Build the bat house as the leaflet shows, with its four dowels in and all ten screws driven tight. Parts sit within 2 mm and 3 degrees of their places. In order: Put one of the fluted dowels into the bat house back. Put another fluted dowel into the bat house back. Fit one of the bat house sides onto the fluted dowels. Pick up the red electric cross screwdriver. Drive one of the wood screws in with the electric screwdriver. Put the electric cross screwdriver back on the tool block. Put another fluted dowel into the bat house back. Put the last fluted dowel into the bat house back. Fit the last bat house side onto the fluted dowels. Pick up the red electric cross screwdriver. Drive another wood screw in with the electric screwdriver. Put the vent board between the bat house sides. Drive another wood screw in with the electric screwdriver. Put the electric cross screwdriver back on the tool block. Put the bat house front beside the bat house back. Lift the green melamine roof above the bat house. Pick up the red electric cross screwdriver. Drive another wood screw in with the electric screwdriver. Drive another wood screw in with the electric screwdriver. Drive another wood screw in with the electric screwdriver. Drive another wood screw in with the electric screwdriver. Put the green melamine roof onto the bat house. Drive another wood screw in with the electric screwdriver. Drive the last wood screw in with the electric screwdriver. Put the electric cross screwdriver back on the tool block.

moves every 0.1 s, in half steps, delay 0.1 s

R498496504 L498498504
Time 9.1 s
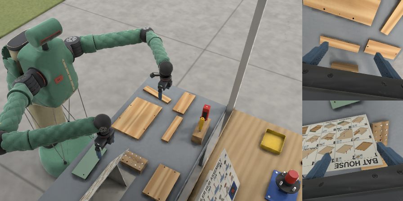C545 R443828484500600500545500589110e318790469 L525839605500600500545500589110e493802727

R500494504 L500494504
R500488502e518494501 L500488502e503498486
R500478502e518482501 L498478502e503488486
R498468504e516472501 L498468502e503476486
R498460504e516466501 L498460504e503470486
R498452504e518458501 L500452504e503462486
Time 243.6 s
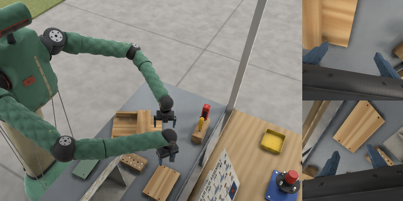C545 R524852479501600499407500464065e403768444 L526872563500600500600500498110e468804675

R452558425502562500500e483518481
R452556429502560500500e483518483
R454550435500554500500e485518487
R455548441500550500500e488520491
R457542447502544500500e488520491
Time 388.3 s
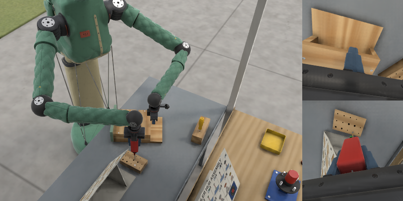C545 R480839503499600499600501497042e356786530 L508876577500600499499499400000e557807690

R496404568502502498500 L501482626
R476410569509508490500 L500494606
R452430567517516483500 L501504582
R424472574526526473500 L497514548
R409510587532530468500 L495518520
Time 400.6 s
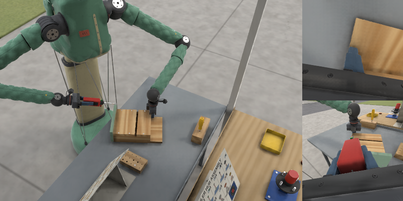C545 R410844589595524517522481404042e238789581 L507896604500600500497500400000e560812715

R511496489494494504500
R511496489496494504500
R511496489496496504500e524486467
R511494489496496506500e524484467
R511496489496496506500e524490471
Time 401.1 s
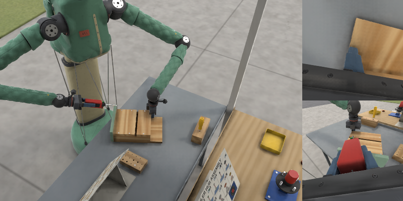C545 R413844586593530520527478406042e243783572 L507896604500600500497500400000e560812716

R511496489494496504500
R513496489494494504500
R515496487494494506500
R519494483494494508500
R519494481494492508500e532492468
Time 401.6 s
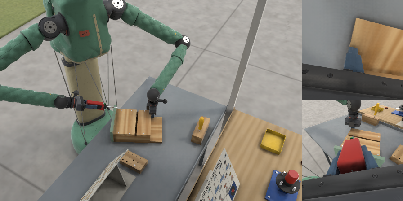C545 R416844582591535523533475409042e249778565 L507896604500600500497500400000e560812716

R519494479494492508500e532498472
R519496481492492508500e527504476
R521494483492492508500e527510478
R519494483492492508500e527516482
R519494479492494508500e529516482
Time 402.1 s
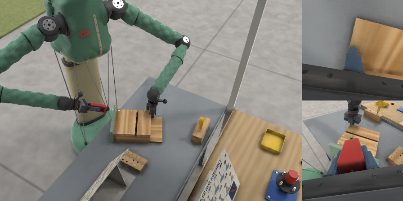C545 R421843576586543527541471414042e255776559 L507896604500600500497500400000e560812716

R521494477492494508500e527518482
R541494456485484515500e556526463
R564494426475474525500e594532441
R584490403468466532500e627524421
R586490397466466534500
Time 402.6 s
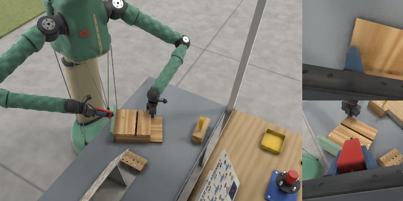C545 R432843563574560531558467426042e266781551 L507896605500600500497500400000e560812716

R586490397466466534500
R582488399466466534500
R582486397464466536500e668480434
R582486395464466536500
R582484393464466534500
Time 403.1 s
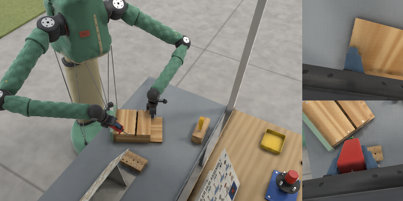C545 R454842535541587527587472458042e302780534 L507896604500600500497500400000e560812716

R582484395466466534500
R580484393466466534500
R580486395466466534500e677458486
R563504414472472528500e652470497
R546524439479478521500
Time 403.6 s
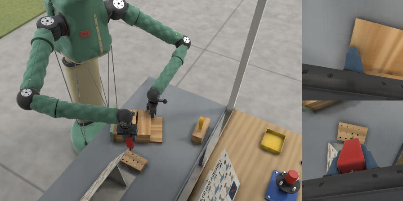C545 R475840508507600506599494492042e343771526 L507896604500600500497500400000e560812716

R522536467487488511500
R507530486
R496516498
R496504502
hold
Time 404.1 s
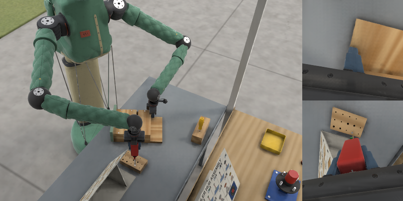C545 R480847501500600499600500499042e357770527 L507896605500600500497500400000e560812716

hold
hold
hold
R496496502
hold
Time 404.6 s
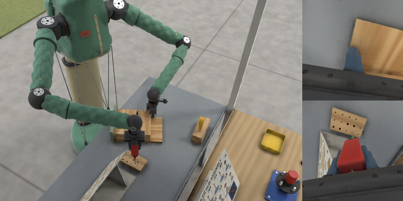C545 R480848501500600499600500499042e357770527 L508896605500600500497500400000e560812716

R494494500
R496494500
hold
hold
R500498506504498500500
R499500510508498498500
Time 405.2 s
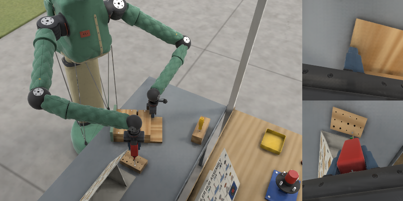C545 R480848501500600499600500499042e357770527 L507896605500600500497500400000e560812716

hold
R498498504
hold
hold
R496500502
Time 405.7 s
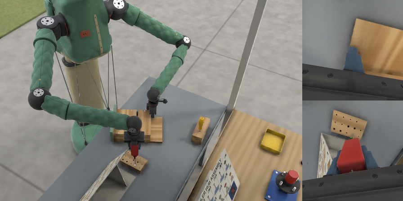C545 R480849502500600503600500500042e357771527 L507896605500600500497500400000e560812716

R496506502
R496512502
R498512502
R498512502
R498508502
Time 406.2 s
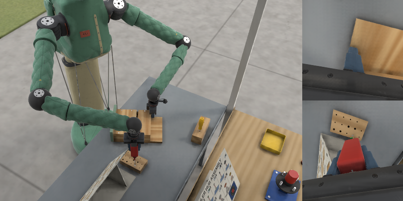C545 R480852502500600503600500500042e357773527 L507896605500600500497500400000e560812716

hold
hold
hold
L498498500
R498500502
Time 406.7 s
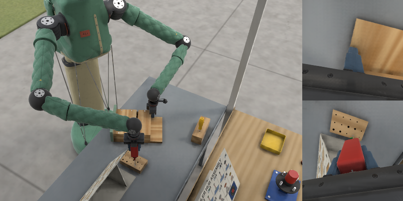C545 R480852502500600503600500500042e357773527 L507896605500600500497500400000e560812716

R498490502
R498478502
R498462502
R498452502
R496450502
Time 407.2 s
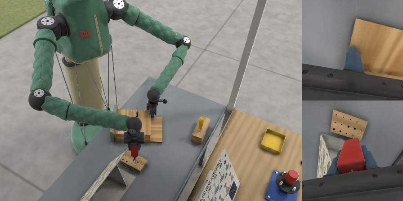C545 R480850502500600503600500500042e356772527 L507897604500600500497500400000e560812716

R496454502
R498466502
R498476500
hold
hold
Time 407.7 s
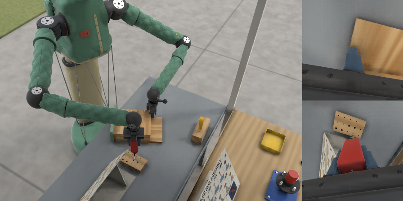C545 R480841502500600503600500500042e356768526 L507896605500600500497500400000e560812716

hold
R498480504
R497460510
R496434530502502498500
R491418552504504498500
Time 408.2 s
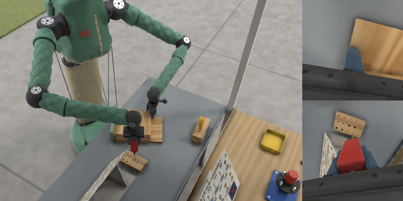C545 R480837503500600503600500500042e355766526 L507896604500600500497500400000e560812716

R488408567504504496500
R485410581506506492500
R472446597515514485500e458498498
R462484610521522477500
R453516613526526473500
